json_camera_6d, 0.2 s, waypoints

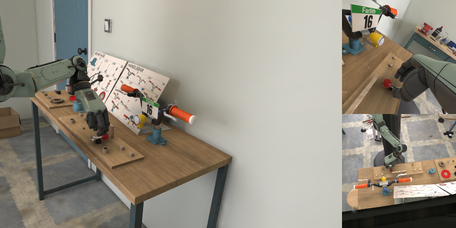R -290 61 1013, -5 91 40, 66 33 -67, 30, tips 20 31 149, 31 81 150, 8 81 150, -13 48 80. Base. Camera 498, 11 -94 -33
{"arm": {"position": [-0.290, 0.061, 1.013], "rotation": [0.748, -0.234, 0.621, 0.662, 0.333, -0.672], "gripper": 0.030, "thumb": [0.020, 0.031, 0.149], "index": [0.031, 0.081, 0.150], "middle": [0.008, 0.081, 0.150], "ring": [-0.013, 0.048, 0.080]}, "base": [0.000, 0.000, 0.000]}

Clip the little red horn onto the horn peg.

{"arm": {"position": [-0.289, 0.072, 1.018], "rotation": [0.743, -0.165, 0.648, 0.661, 0.333, -0.673], "gripper": 0.030, "thumb": [0.020, 0.031, 0.148], "index": [0.031, 0.081, 0.150], "middle": [0.008, 0.081, 0.150], "ring": [-0.013, 0.048, 0.079]}, "base": [0.000, 0.000, 0.000]}
